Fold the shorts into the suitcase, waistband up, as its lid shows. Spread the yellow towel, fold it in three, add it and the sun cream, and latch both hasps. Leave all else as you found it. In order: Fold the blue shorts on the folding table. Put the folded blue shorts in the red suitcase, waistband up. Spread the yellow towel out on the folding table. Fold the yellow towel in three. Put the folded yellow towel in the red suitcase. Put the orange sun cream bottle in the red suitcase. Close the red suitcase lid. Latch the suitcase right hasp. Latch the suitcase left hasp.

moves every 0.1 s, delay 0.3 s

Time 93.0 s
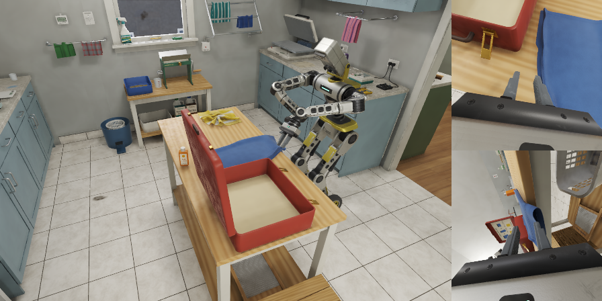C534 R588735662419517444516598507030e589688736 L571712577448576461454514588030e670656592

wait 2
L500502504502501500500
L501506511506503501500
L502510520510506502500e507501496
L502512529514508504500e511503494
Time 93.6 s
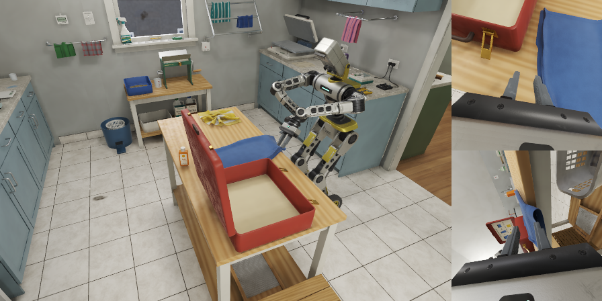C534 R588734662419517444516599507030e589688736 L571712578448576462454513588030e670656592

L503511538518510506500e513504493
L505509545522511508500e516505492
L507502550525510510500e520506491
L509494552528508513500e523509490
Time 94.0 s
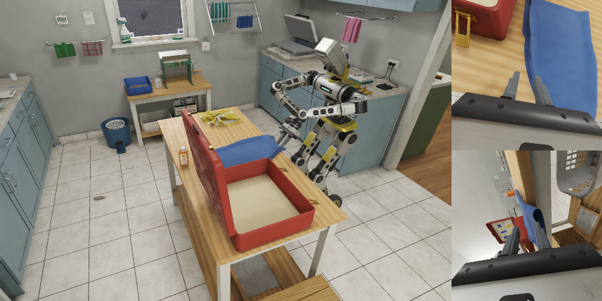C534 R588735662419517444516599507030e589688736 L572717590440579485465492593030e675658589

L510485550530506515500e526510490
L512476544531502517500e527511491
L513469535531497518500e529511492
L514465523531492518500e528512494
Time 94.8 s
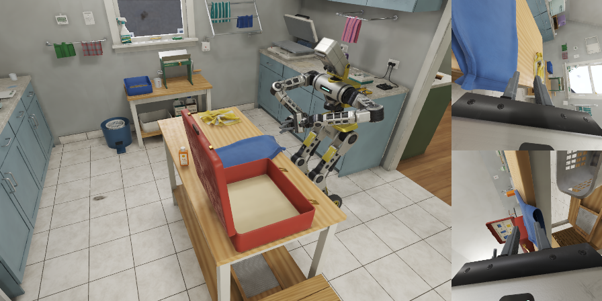C534 R588735662419517444516599507030e589688736 L582700623410527535494414551030e697665583

L521493478519479503500e526511500
L522501477516480500500e522509502
L522506479513481498500e519507502
L521509483511484496500
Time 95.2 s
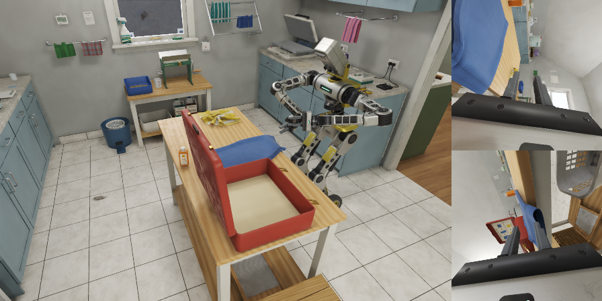C534 R588734662419517444516599507030e589688736 L591693615401509511493402517030e710670582

L519511488508487495500
L515509491506491496500
L509506494504494497500
L504503498
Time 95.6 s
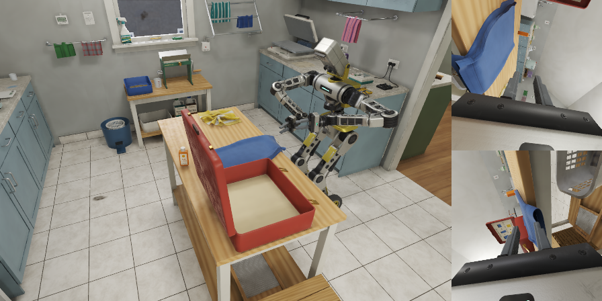C534 R588734662419517444516599507030e589688736 L600697608402514488486401498030e717673583

L501501500
hold
hold
R500502498500500500508 L503508505500500500508
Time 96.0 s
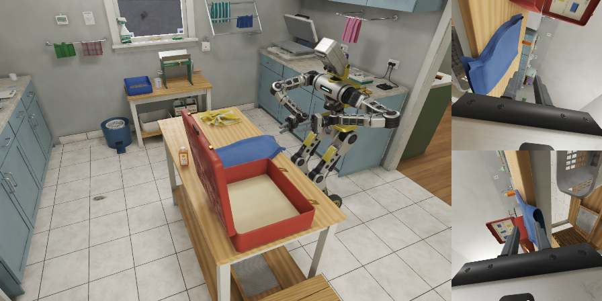C534 R588734662419517444516599507030e589688736 L603698606403517483484402493030e719673583

R499503496500500500519 L507517511500500500520
R499504495 L507524514500500501500
R498504494499500500514 L505527515499500501533
R498505493499500501500e500502498 L503530516e480509497
R498506493500500501514 L501532516500500501514e477513498
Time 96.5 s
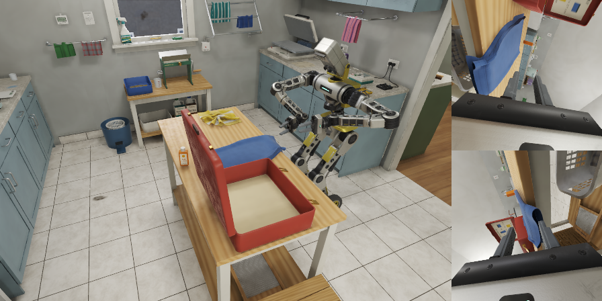C534 R588735661419517444516599507049e589689735 L605703609403517483484402493031e717675583

R498506493500500501500 L498534515
R498506492500500501514 L495535514500500501514
R498506493 L492535513
R498506493499500500511 L491533512500500500511
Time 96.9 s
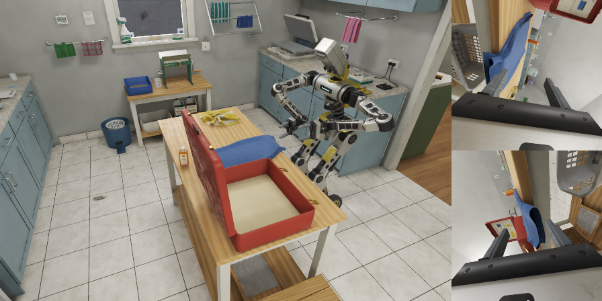C534 R587737658418516444515599506077e590690734 L606715615403516483485401494077e710678582

R498505493 L489531510499500500500
R498505493500500501508 L487528508499500500508
R498504494 L487524506e475514508
R499503496 L488520504500500500500e479510507
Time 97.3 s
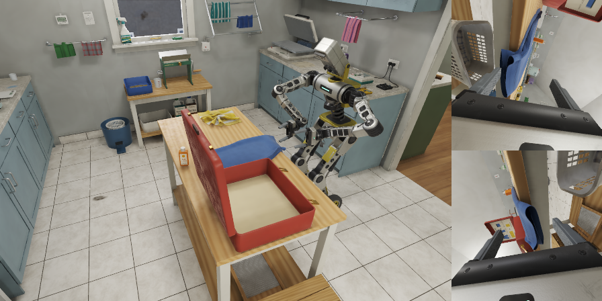C534 R586740655418515444514599505102e592693731 L602732622403514483487401494102e693688583

R500502498 L492511502
hold
hold
hold
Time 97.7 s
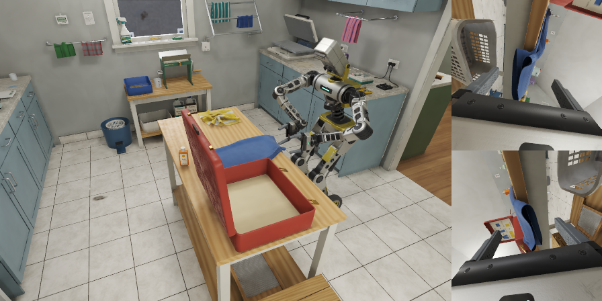C534 R585742653418514444513599505110e593694730 L597742624402514483487401495110e684693586

R489500496 L490500495
R479500492 L479501491
R471501489e498494501 L471501489
R469501487e499494499 L469501488
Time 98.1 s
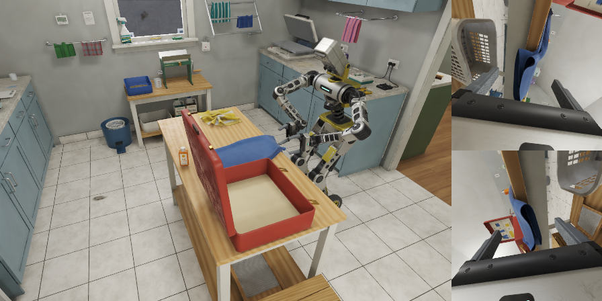C534 R585742652418514444513599506110e593694730 L596742624403514483487401495110e685693586

R470500487e499495499 L470500487
R475499490500500500490e499496500 L475499490500500500490
R485495494 L485495494
R495492498500500500485 L495491498500500500484
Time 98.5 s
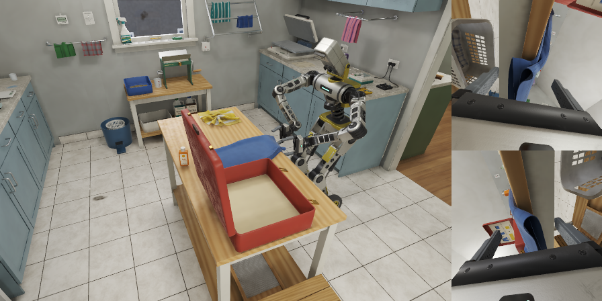C534 R570742646418514444513599505110e592692730 L582742618402514483487401495110e678692588

R503491501 L503491501
R508491503500500500485 L508492503500500500484
R510490505 L511491504
R510490505500500500488 L510490504500500500488e505493497
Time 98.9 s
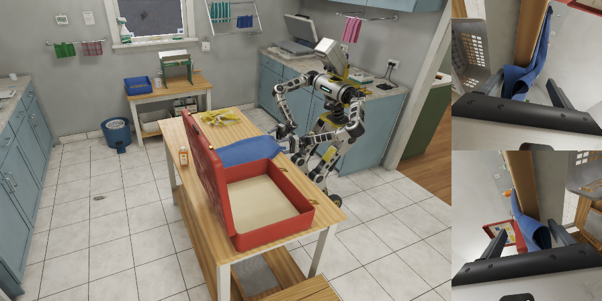C534 R567740645418514444513599505085e591690730 L578739617402514483487401495086e677690588

R507491503 L507491503
R503493501500500500494 L503493501500500500494
R498496499 L498496499
R493499497500500500494 L492498497500500500494
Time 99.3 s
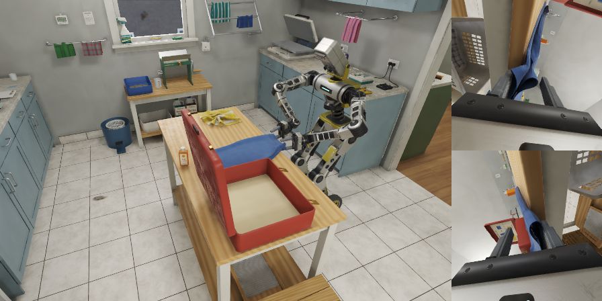C534 R571735647418514444513599505058e590687731 L582735618402514483487401495058e680688586

R490501496 L490501496
R491503496500500500484 L491503497500500500484
R495505498 L496506498
R500508499500499500485e502503496 L500507500500500500490
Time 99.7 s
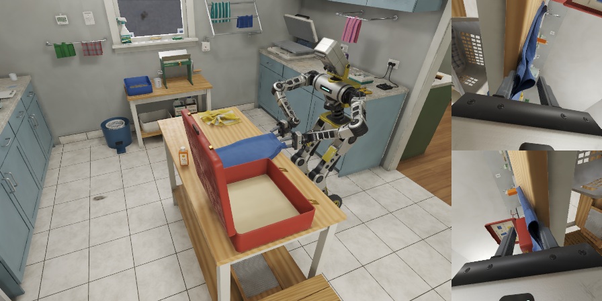C534 R569735646418514444513599505046e590687732 L580734617402514483487401495046e679687587

R502508500 L501508500500500500490
R502508501500500500493 L501508500500500500490
R501508501500501500493 L501508501500500500490
R501507500 L501507501500500500495
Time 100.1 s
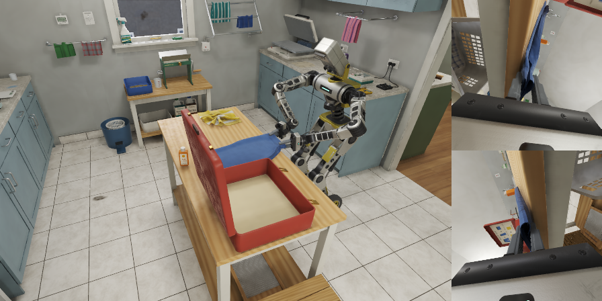C534 R568737645418514444513599505015e591688731 L579737617402514483487401495020e678689587

R500505500 L501505500500500500495
hold
hold
R500501500
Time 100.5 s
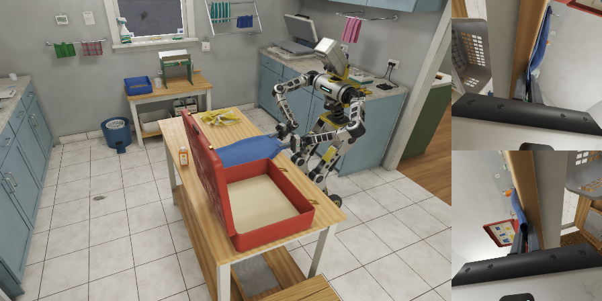C534 R568740645418513445513599505007e591690730 L579740617402513483487401495007e677691588

L500501500
R500500500500500499500 L500500500
R498493499500500498500 L499493499501500499500
R497484499501499497500 L497485499501500498500e501487497
R496479499501500497500 L496478499501500497500e502482496
R495476498501500497500 L496476499501500497500e503481496
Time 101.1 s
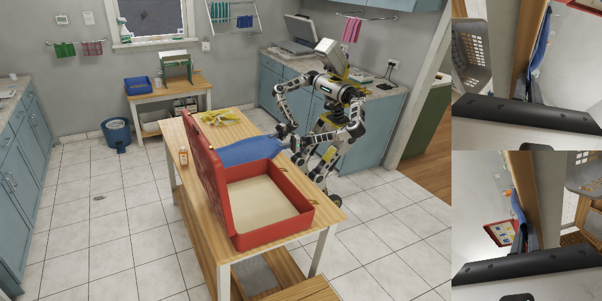C534 R568740645418514444513599505007e591690730 L579740617402514483487401495007e677691588

R495475498502500497500 L495475497501500497500
R495473499502500497500e496477506 L495473498501500497500
R496472498501500497500e497477504 L496471499502500497500
R497470498501500497500e498478506 L497470498502500497500e503488500
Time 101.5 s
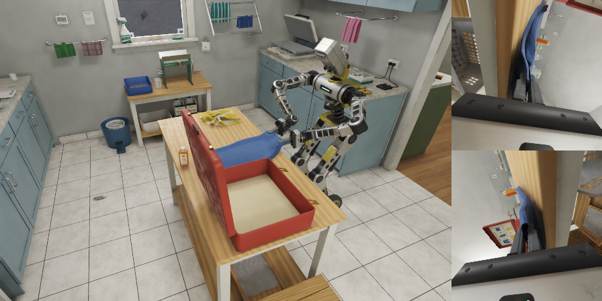C534 R566729645419519445518598507007e589682734 L577729616403519483482402493007e679682586

R497469499501500498500e498479507 L497469498501499498500e504478500
R497468499501500498500e499478507 L498468499501500498500e502475501
R497466500501500498500e500477507 L497465500501500498500
R498466500501500498500e501477507 L498466500501500497500
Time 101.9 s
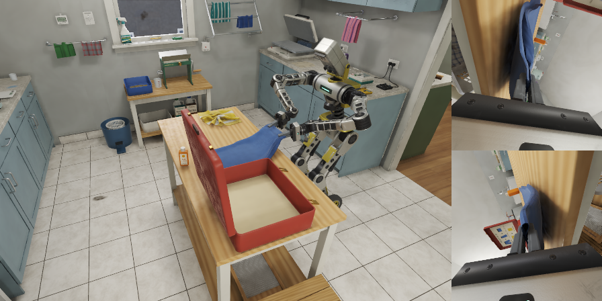C534 R564716644420524445523597509007e588672736 L576716616404524483478403491007e681674585

R498465499501500497500e502477507 L498465499501500497500
R497464500501500497500e503478507 L498464499501500498500
R497463501501500498500e503478509 L498463500501500498500
R498462501501500498500e504479507 L498462501501500498500
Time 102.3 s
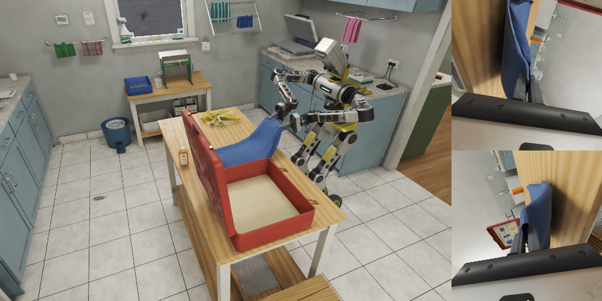C534 R563701644421528445527596511007e588661739 L575701615405528484474404489007e683663585

R498462501e505478507 L498462501501500498500
R497462501500500498500e506479507 L498462501501500498500
R498461501500500498500e507479507 L498461501
R498460502 L498460502500500499500
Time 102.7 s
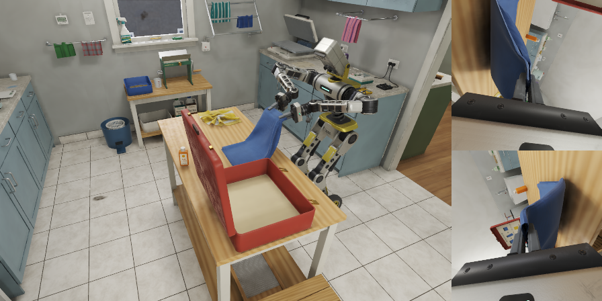C534 R562686644422531446529595512007e589654742 L574686616406530484471405488007e685655587

R498459502501500499500 L499460502
R499460502 L499459502501500499500
R499459504 L499459503
R499458506 L499458506
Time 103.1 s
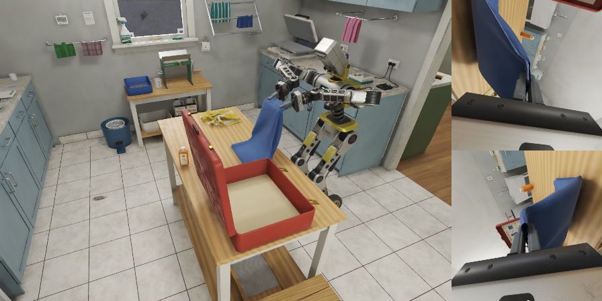C534 R561667645423534446532594513007e593643746 L573667616407533484469406488007e688642591

R499457509e509483508 L500457509
R500457510e510482509 L500456511
R500458512 L500458512
R500460513 L501460513e498482515
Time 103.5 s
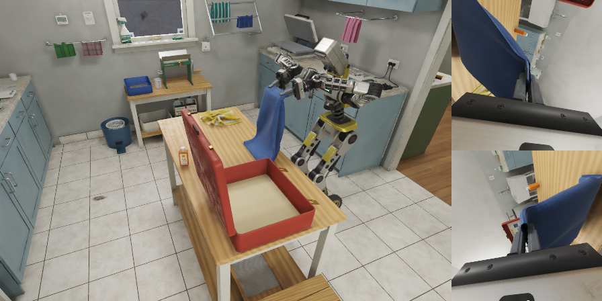C534 R561648647423534446532594513007e597636749 L572648619407534485468406487007e689634596

R500464513 L501463513e498483515
R501466514 L502465513
R502469514 L502469513
R502472513 L502472513
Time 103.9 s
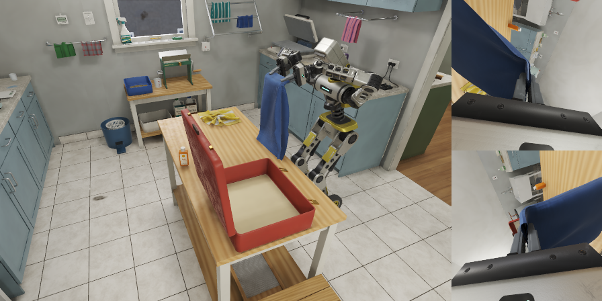C534 R561631653423534446532594513007e600630752 L573630624407534485468406487007e688626602

R503474513499500501500 L503473513500499501500
R504476514 L504475514
R505476515 L505477515499500501500e500489513
R506478515500501501500 L506478514e501490513
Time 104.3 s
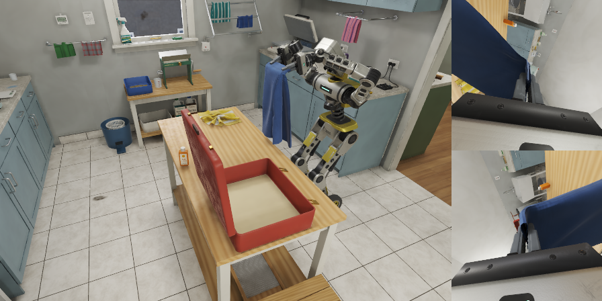C534 R562618659423533446532594513007e603627755 L574618630407533484468406487007e686622607

R506480515e508492509 L506480514500500501500e500492511
R506482514499500501500e507493510 L506482514500500501500e500492510
R506484514 L506484514
R506486514500500501500 L506485514499500501500
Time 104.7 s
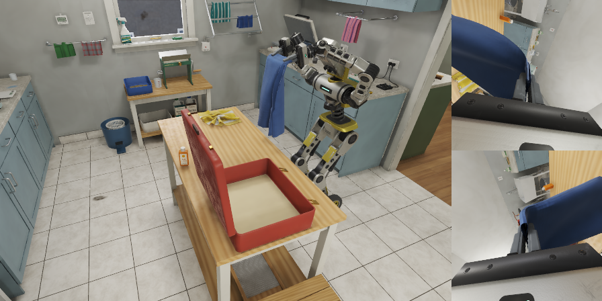C534 R564608665422532446531594512007e606624759 L576608637407532484469406487007e686618613

R506487513 L506487513
R505489512500500501500 L506489512500500501500
R505490512 L506490511500500501500e497499503
R505492510 L505492510500500501500e496500501
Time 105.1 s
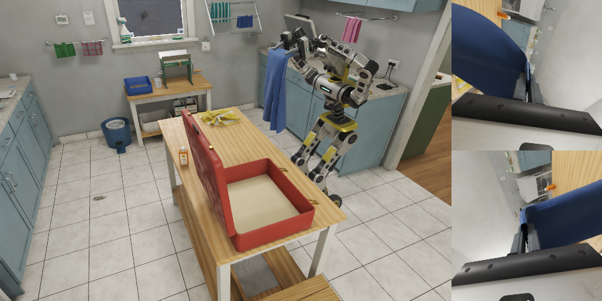C534 R567602671422531446530595512007e607622763 L579602643406531484470405488007e686615617

R503496506 L503496506e497500501
hold
hold
hold
